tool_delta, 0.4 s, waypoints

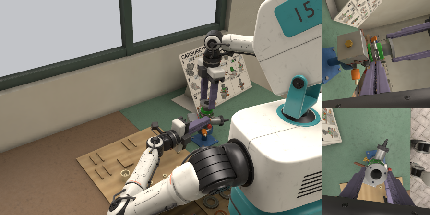R 189 717 1125, 0 100 -1, 36 0 -93, 57. L 180 774 1077, 77 0 64, 5 -100 -6, 3. Base. Camera 914, 0 55 83, 100 -1 0

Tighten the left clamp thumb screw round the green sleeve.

R500500500500500500490 L496501501500500586497 B500500500
